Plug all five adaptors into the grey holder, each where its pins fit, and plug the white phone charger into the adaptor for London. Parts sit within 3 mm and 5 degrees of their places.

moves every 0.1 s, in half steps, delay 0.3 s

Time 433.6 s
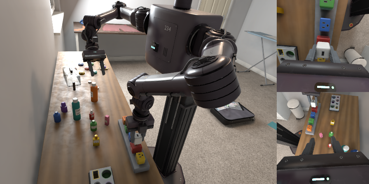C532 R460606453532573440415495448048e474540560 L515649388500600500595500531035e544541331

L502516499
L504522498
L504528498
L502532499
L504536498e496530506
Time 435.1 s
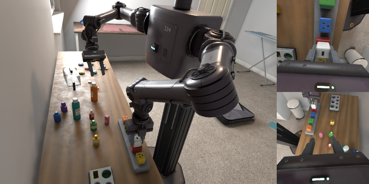C532 R460606453532573440415495448048e474541560 L514653388500600500595500531035e545546331

L502500499500500500513
hold
hold
hold
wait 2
L503492501
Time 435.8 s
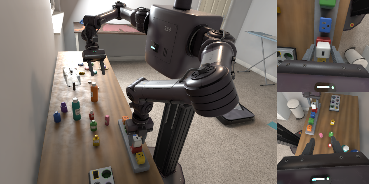C532 R460606453532573440415495448048e474541560 L514653387500600500595500531048e545546331

L504482500
L502468499
L502450499
L503432501
L503420501
L503424501
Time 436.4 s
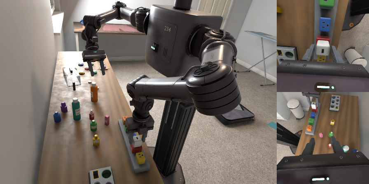C532 R460606453532573440415495448048e474541560 L514650387500600500595500531048e546544331

L502436499
L502454499
L503472501
L503486501
L502494499
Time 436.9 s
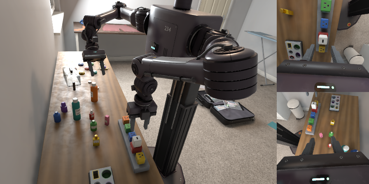C532 R460606453532573440415495448048e474541560 L514630387499600500595500531048e551533329

hold
hold
hold
hold
hold
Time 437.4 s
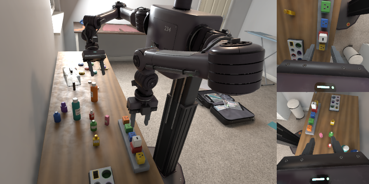C532 R460606453532573440415495448048e474541560 L514626388500600500595500531048e552531330

hold
hold
hold
hold
hold
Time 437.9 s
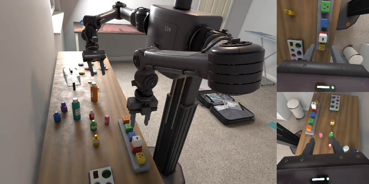C532 R460606453532573440415495448048e474541560 L514626388500600500595500531048e552531330

done
